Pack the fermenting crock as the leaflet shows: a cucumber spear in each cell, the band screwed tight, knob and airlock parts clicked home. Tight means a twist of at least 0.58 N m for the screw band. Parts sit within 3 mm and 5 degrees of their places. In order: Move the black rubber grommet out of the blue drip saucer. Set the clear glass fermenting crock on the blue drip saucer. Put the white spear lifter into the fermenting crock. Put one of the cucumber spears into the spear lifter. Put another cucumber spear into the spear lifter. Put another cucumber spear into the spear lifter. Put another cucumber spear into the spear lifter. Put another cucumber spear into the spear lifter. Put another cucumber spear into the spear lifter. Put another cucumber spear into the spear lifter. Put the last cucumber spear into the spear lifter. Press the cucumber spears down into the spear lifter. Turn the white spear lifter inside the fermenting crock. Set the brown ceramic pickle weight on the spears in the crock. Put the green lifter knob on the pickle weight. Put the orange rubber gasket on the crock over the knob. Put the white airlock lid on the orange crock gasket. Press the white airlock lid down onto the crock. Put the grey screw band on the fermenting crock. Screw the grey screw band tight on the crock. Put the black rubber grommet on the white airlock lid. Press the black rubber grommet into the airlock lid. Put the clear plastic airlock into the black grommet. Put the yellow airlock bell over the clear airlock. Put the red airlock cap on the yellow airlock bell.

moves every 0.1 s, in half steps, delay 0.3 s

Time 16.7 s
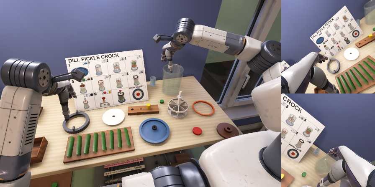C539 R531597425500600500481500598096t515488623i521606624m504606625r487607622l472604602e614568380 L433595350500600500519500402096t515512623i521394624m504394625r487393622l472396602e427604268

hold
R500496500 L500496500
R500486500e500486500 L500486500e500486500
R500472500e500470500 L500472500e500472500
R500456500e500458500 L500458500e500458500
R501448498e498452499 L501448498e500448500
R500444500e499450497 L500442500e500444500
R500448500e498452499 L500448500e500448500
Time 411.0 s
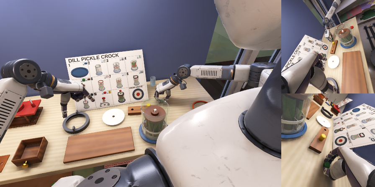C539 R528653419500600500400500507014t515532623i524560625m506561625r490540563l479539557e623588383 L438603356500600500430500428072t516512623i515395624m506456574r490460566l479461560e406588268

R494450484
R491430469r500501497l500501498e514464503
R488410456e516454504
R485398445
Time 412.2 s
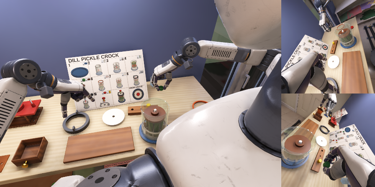C539 R521611396500600500400500507014t515532624i525560625m507561625r490543556l478542551e626571384 L438603356500600500430500428072t516512623i515395624m506456574r490460566l479461560e406588268

R472522396500500500500
R477528416e462500513
R485530451e476504506
R493526480e487510503
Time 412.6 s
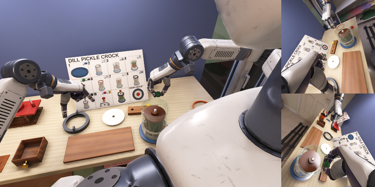C539 R515606375500600500400500507014t516532624i525560626m507561625r490543555l478542551e622567387 L438603356500600500430500428072t516512623i515395624m506456574r490460566l479461560e406588268

R499514496
hold
hold
R500500500
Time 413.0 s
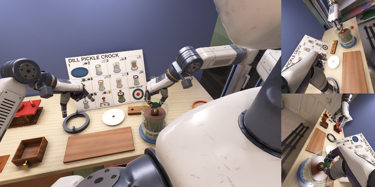C539 R513611366500600500400500507014t516532624i525560626m507561625r490543555l478542551e616568388 L438603356500600501430500428072t516512623i515395624m506456574r490460566l479461560e406588268

hold
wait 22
R500512500498500501500
R500522500497500503500
R500520500
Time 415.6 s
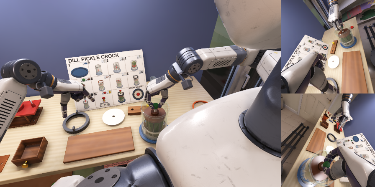C539 R513612366500600500400500507014t516532624i525560626m507561625r490543555l478542551e616568388 L438603356500600500430500428072t516512623i515395624m506456574r490460566l479461560e406588268

R502510500500500502500
R500504500
R500504500
R500506500
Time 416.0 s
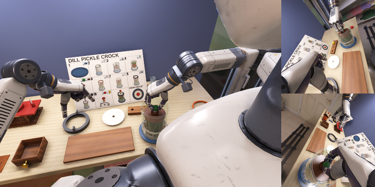C539 R513615366498600499400499507014t516532624i525560626m507561625r490543555l478542551e617571388 L438603356500600500430500428072t516512623i515395624m506456574r490460566l479461560e406588268

R500506502
hold
R500502500
hold
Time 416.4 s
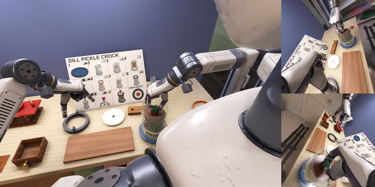C539 R513616366498600499400498507014t516532624i525560626m507561625r490543555l478542551e618571388 L438603356500600500430500428072t516512623i515395624m506456574r490460566l479461560e406588268

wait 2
R500504500
R500508500
R500510500
R502510500
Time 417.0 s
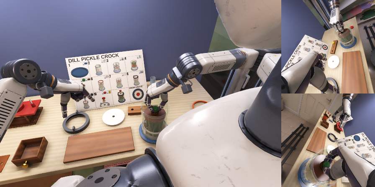C539 R513616366498600499400498507014t516532624i525560626m507561625r490543555l478542551e618572388 L438603356500600500430500428072t516512623i515395624m506456574r490460566l479461560e406588268

R502512500
R501514502
R501514502
hold
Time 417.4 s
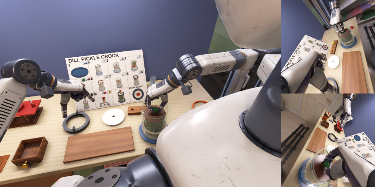C539 R513617366498600499400498507014t516532624i525560626m507561625r490543555l478542551e618572388 L438603356500600501430500428072t516512623i515395624m506456574r490460566l479461560e406588268

R501508502
R502504500
R502502500
hold
hold
